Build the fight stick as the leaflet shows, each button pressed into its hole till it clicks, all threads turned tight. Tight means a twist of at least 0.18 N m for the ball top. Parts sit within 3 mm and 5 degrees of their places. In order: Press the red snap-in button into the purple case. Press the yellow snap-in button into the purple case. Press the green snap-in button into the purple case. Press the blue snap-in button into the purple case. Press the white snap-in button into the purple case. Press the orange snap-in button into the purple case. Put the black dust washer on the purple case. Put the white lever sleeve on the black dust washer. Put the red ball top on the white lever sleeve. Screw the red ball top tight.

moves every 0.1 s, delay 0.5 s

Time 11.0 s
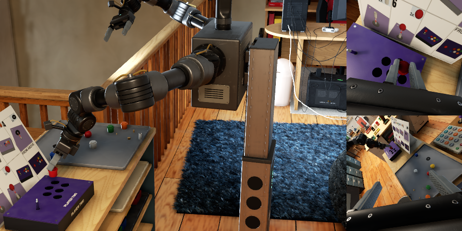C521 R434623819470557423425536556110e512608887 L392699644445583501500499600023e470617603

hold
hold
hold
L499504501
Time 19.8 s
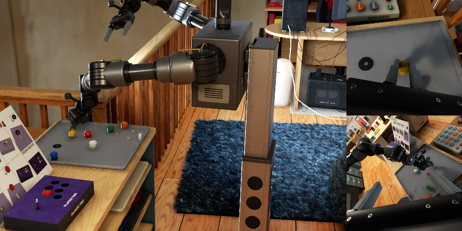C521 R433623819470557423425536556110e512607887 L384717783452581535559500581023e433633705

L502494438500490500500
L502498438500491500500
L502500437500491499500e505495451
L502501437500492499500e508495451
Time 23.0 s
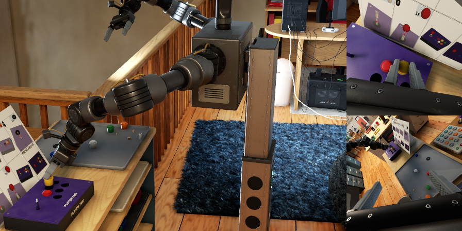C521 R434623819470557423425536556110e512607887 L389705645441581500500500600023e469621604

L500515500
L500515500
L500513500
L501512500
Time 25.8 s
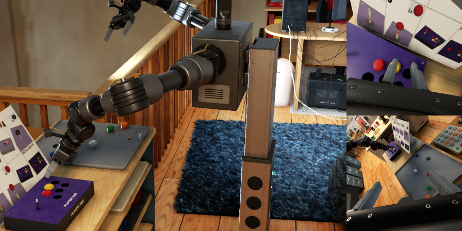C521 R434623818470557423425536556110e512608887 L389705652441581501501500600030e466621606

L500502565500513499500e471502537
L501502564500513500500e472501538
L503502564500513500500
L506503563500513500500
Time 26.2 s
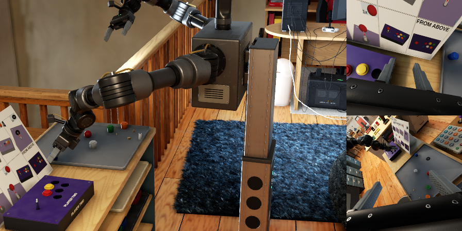C521 R433623818470557423425536556110e512608887 L388702676442581512521500598042e456619615

L508502564500513500500
L511502564500513500500
L513502563500513500500e483501544
L516502561500513500500e486500544
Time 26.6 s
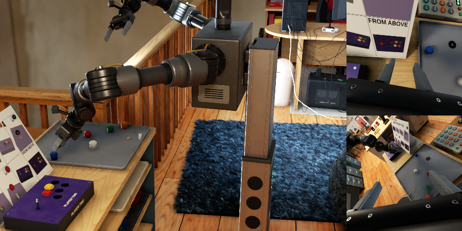C521 R433623819470557423425536556110e512608887 L388703701446581522537500593042e445619629

L518502561500513500500e486501544
L520502560500513500500e490504544
L522502560500513500500e491503545
L524502560500513500500
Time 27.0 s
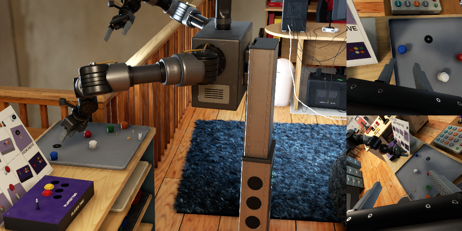C521 R433623819470557423425536556110e512607887 L391704725450581531553500585042e436620646

L526502559500512500500
L529501558501513499500
L529502556500513499500
L529502556500513500500
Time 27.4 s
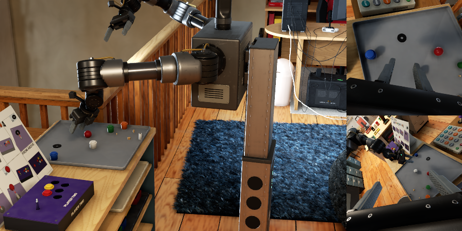C521 R433623819470557423425536556110e512607887 L398705749456581538567501574042e431621663

L530502557500513500500e505502549
L529503556500513500500
L527507552500512500500
L523511544501510500500
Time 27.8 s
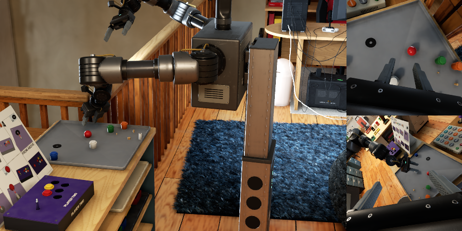C521 R434623819470557423425536556110e512608887 L409706771464582545578500562042e429623681

L516514528501506500500
L507514513
L502510503
hold
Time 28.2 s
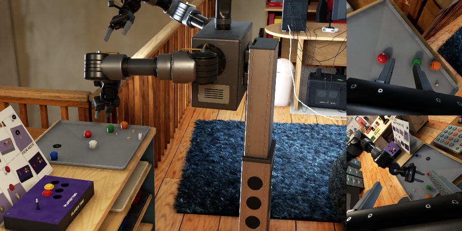C521 R434623819470557423425536556110e512607887 L420707793473582550588500547042e431624699

hold
hold
L501505499500500500488
L501511499
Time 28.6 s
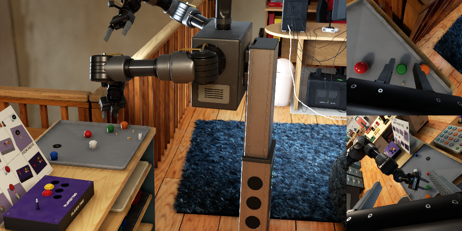C521 R434623819470557423425536556110e512608887 L425712803476582553591500541042e434629710

L501518498
L501521498
L500518499
L500512500
hold
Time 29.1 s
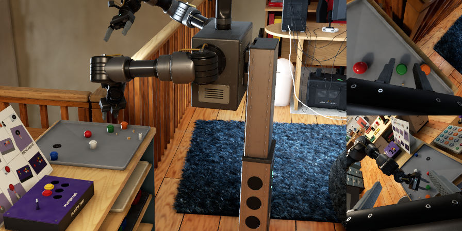C521 R434623819470557423425536556110e512608887 L426713803476582553591500541040e435630710

L501501500
hold
L500500499500500500470
hold
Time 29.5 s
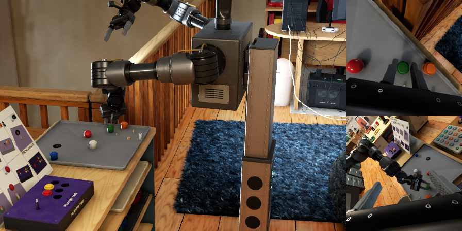C521 R433623819470557423425536556110e512608887 L426720803476582553591500541030e435635710

L500500500
hold
hold
hold
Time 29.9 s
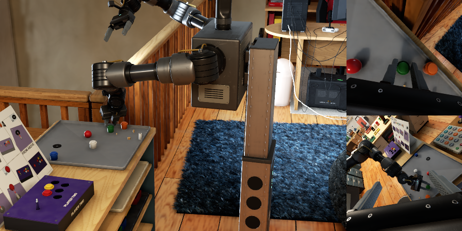C521 R434623819470557423425536556110e512608887 L426722803476582553591500541030e436636710

L500494500
L500486499
L498471496
L497460490
L492455478500498500500e490463477
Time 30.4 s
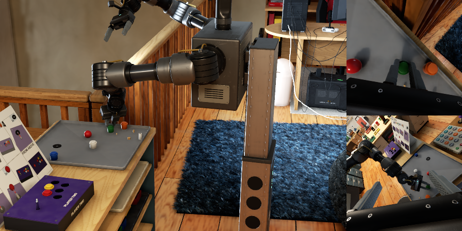C521 R434623819470557423425536556110e512608887 L426722803476582553591500541023e436636710

L488459465500496500500
L482468453499490500500
L479478446499486499500
L478488443500484499500
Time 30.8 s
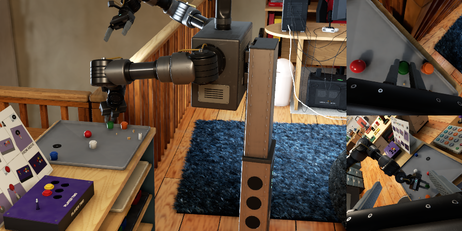C521 R433623819470557423425536556110e512608887 L425714802476581553591500541023e435633709

L478494442500485500500
L478498441500486500500e498494455
L478499440500487500500e501494453
L479500440500487500500e503497453
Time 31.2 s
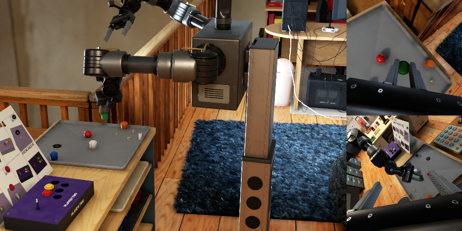C521 R434623819470557423425536556110e512608887 L420700788472582550587500549023e431620698

L481501440499487500500e506499454
L482500440499487500500e509499454
L483501439500487500500e511498453
L485501439500487500500e514499453
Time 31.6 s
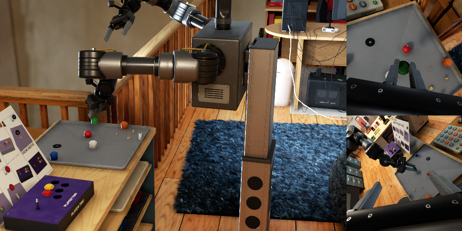C521 R433623819470557423425536556110e512608887 L412697766463581544576500565023e429617680

L486499439500487500500e515497455
L488500439500487500500e517499456
L488500438500487500500e520499456
L490501438500488500500
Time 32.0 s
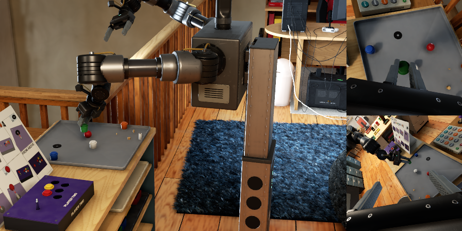C521 R434623819470557423425536556110e512607887 L404697743456582537564500577023e432616662

L491500437500487500500
L493500437500487500500
L494500438499487500500
L495500438499487500500e528500466
